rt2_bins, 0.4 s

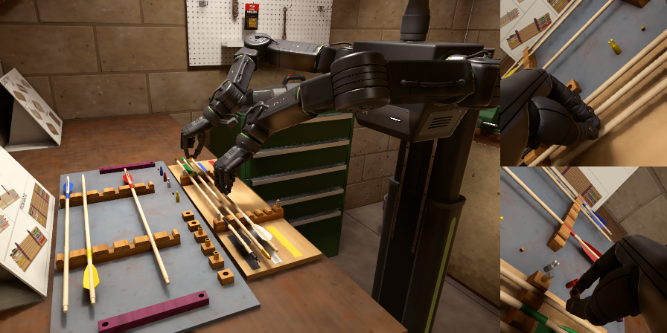R 568 -272 95, 12 -13 -98, 99 -11 13, 1, tips 13 28 104, 14 47 106, 6 37 58, -8 35 51, -18 33 46. L 531 -83 59, 0 0 -100, -100 -1 0, 0, tips 12 -36 105, 20 -43 106, 6 -43 106, -8 -34 54, -18 -33 49. Base. Camera 832 693 445, -40 -84 -36, -91 42 1

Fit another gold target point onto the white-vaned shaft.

0 110 64 127 72 132 131 255 128 128 128 128 128 128 128 128 128 128 128 128 128 128 128 128 128 128 128 128 128 254 128 128 128 128 128 128 128 128 128 128 128 128 128 128 128 128 128 128
